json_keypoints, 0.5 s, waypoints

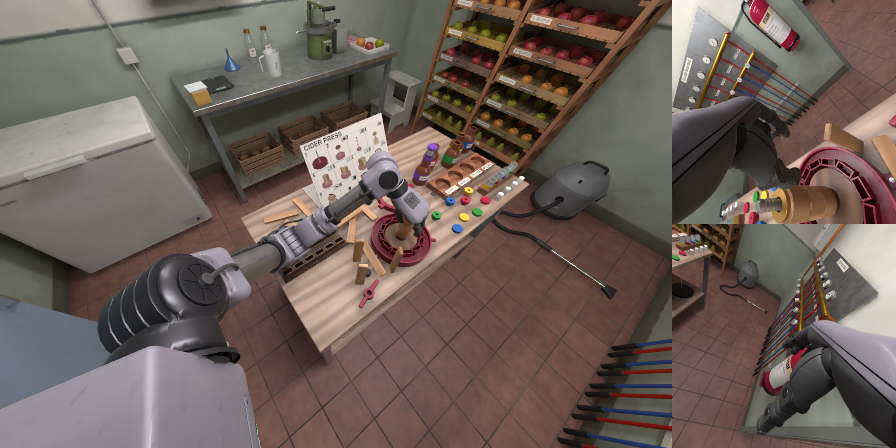R 423 -451 501, 0 0 -100, 100 0 0, 96, tips 15 -12 123, 26 105 124, 5 106 125, -16 106 122, -40 102 103. L 567 339 217, 30 3 -95, -31 95 -6, 30, tips 15 -15 124, 23 -77 126, 5 -43 75, -11 -40 66, -27 -38 59. Base. Head 65 54. Camera 190 66 789, 24 53 -81, 91 -42 0
{"right": {"points": [423.3, -451.1, 621.3, 365.3, -451.1, 501.3, 481.3, -451.1, 501.3], "thumb": [15.0, -12.1, 123.1], "index": [25.9, 105.4, 124.4], "middle": [5.0, 106.3, 125.3], "ring": [-16.1, 106.2, 121.7], "little": [-39.7, 102.0, 103.2]}, "left": {"points": [531.3, 335.0, 331.1, 559.4, 362.9, 215.1, 574.7, 315.4, 218.1], "thumb": [14.9, -15.3, 124.2], "index": [23.2, -77.2, 125.7], "middle": [5.0, -43.5, 74.7], "ring": [-11.3, -40.2, 65.8], "little": [-27.1, -37.6, 59.1]}, "base": [0.0, 0.0, 0.000], "head": [1.142, 0.946]}

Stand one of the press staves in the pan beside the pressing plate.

{"left": {"points": [496.1, 321.4, 320.5, 540.7, 331.3, 207.7, 539.3, 290.8, 210.9], "thumb": [15.0, -18.1, 124.2], "index": [23.0, -73.5, 125.7], "middle": [5.0, -43.5, 73.4], "ring": [-11.3, -40.2, 66.8], "little": [-27.0, -37.6, 60.1]}}
